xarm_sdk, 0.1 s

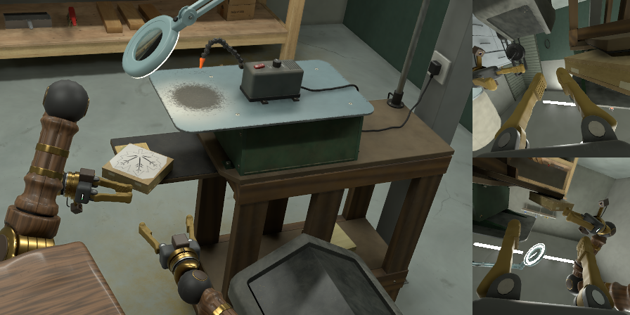R 367 240 41, 17 98 -3, -98 17 0, 100. L 333 400 31, 89 -43 -15, 42 90 -11, 20. Camera -196 -766 1047, 49 67 -57, 85 -52 12
right.set_servo_cartesian([366.6, 239.8, 41.2, -170.5, 88.5, -90.4])
right.set_gripper_position(850)
left.set_servo_cartesian([333.3, 399.6, 31.0, -143.1, 79.0, -168.6])
left.set_gripper_position(172)

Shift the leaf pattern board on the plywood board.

right.set_servo_cartesian([365.9, 235.5, 42.0, -166.7, 88.5, -86.4])
left.set_servo_cartesian([352.5, 405.2, 30.4, -142.7, 78.8, -168.3])
